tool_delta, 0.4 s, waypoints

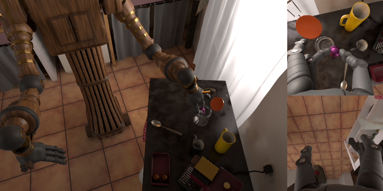R -408 756 249, 0 100 0, 95 0 32, 126, tips 0 -75 145, 23 74 147, 0 74 147, -23 74 147. L 281 813 539, 46 87 -17, -37 2 -93, 19, tips 0 19 144, 23 -78 145, 0 -18 146, -23 -79 145. Camera 1870, -1 79 61, 100 2 0

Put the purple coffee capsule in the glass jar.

R500500500 L510457520502501497485t500482493i500500500m500527487r500499500
